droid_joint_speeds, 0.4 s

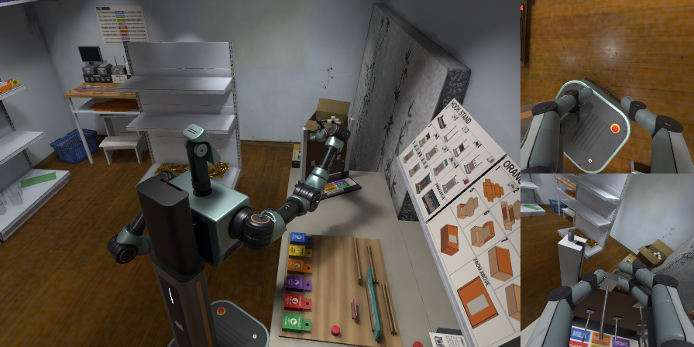R joints 75 -1 56 51 -86 27, 753 -46 1126, 46 79 -42, 88 -32 35, 14, tips 0 -10 145, 12 23 147, -12 18 145. L joints -55 10 133 0 -98 -142, 53 293 571, -34 14 -93, 82 52 -22, 39, tips 0 29 146, 12 -28 146, -12 -28 147. Torso joints 542. Base. Camera -569 -786 1878, 65 53 -55, 62 -78 -3

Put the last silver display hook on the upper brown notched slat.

[-0.07, 0.00, 0.05, 0.01, 0.01, -0.01, 1.00, 0.000, 0.000, 0.000, 0.000, 0.000, 0.000, 0.000, 0.000, 0.000, 0.00, 0.00, 0.00, 0.00, 0.00, 0.00, 0.69, 0.000, 0.000, 0.000, 0.000, 0.000, 0.000, 0.000, 0.000, 0.000, 0.000, 0.000, 0.000, 0.000]
